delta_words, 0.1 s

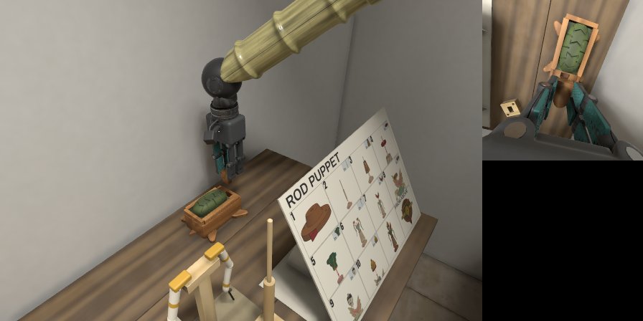R -50 458 640, 1 100 0, -74 0 68, 27. Camera 587, -2 57 82, 100 4 0

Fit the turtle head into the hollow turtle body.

R down 3 tipaway 0 close 27
